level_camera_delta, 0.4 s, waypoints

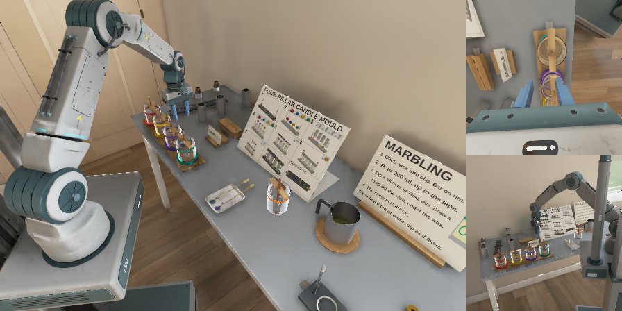R -225 582 938, 1 100 1, -81 1 -58, 40. Base. Camera 784, -2 65 76, 100 2 0

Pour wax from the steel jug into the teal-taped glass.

R598500427500498501500
